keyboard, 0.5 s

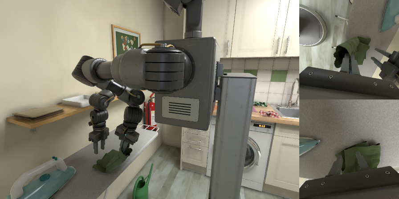R -290 483 812, -9 100 3, 44 1 90, 42. L -143 432 730, -31 94 15, -84 -34 41, 4. Base. Camera 1451, 0 23 97, 100 1 0

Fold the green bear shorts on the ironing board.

R> a3 f1 s4 L> x4
